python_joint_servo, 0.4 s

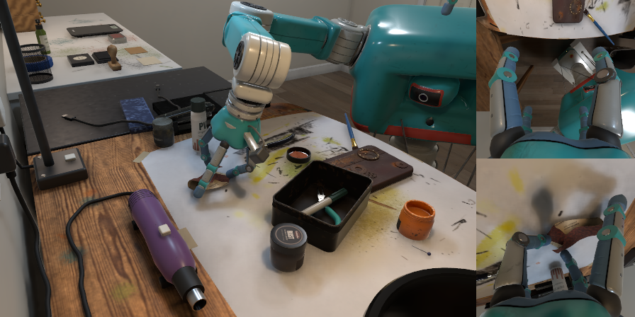R joints 104 67 -84 68 -92 100 -61, 597 -448 15, -4 -32 -95, -12 -94 32, 25, tips 0 -18 120, 89 0 114, 0 20 121, -88 0 115. L joints 147 23 -77 52 -52 112 -20, 417 -38 277, 0 0 -100, 0 -100 0, 126, tips 0 73 123, 73 0 123, 0 -73 123, -73 0 123. Torso joints 167. Camera 1125 -276 369, -83 -22 -52, -26 96 1
right.servo_j([1.823, 1.172, -1.464, 1.193, -1.613, 1.746, -1.062])
right.gripper.move(0.025)
right.move_thumb(0.000, -0.018, 0.120)
right.move_index(0.089, 0.000, 0.114)
right.move_middle(0.000, 0.020, 0.121)
right.move_ring(-0.088, 0.000, 0.115)
left.servo_j([2.572, 0.405, -1.339, 0.906, -0.906, 1.962, -0.352])
left.gripper.move(0.126)
left.move_thumb(0.000, 0.073, 0.123)
left.move_index(0.073, 0.000, 0.123)
left.move_middle(0.000, -0.073, 0.123)
left.move_ring(-0.073, 0.000, 0.123)
torso.move(0.167)

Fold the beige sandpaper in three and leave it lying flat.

right.servo_j([1.759, 1.229, -1.381, 1.147, -1.474, 1.672, -1.147])
right.gripper.move(0.023)
right.move_thumb(0.000, -0.020, 0.122)
right.move_middle(0.000, 0.017, 0.120)
left.servo_j([2.572, 0.402, -1.340, 0.901, -0.906, 1.964, -0.354])
